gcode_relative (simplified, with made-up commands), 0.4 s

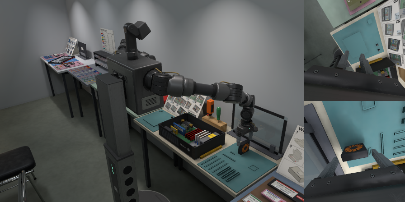R 590 -399 93, 0 0 -100, -100 1 0, 102. L 372 374 232, 0 0 -100, 80 -61 0, 33. Base. Camera -601 -1277 1054, 46 78 -42, 84 -54 -7

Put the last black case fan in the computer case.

T1 G91 G1 X0.0 Y0.4 Z-17.8 A-0.2 B0.4 C-0.2 S101.5
